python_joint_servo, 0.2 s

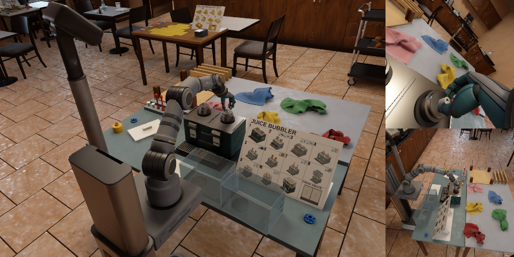R joints -16 44 -7 64 -17 41 36, 664 88 244, -2 -1 -100, 97 -25 -2, 22, tips 13 20 105, 18 54 105, 4 55 105. Torso joints 574. Base. Camera -460 -610 1005, 64 54 -55, 61 -79 -7
arm.servo_j([-0.278, 0.776, -0.130, 1.115, -0.288, 0.709, 0.632])
arm.gripper.move(0.022)
arm.move_thumb(0.013, 0.020, 0.105)
arm.move_index(0.018, 0.054, 0.105)
arm.move_middle(0.004, 0.055, 0.105)
torso.move(0.574)
base.move(0.000, 0.000, 0.000)

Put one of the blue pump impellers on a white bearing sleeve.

arm.move_thumb(0.013, 0.022, 0.105)
arm.move_index(0.018, 0.057, 0.105)
arm.move_middle(0.004, 0.057, 0.106)
